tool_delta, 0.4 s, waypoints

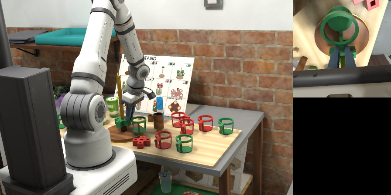R -123 613 1564, -27 95 15, -51 -1 -86, 11. Camera 714, -3 32 95, 100 8 0

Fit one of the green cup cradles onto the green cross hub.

R501500504501499500512
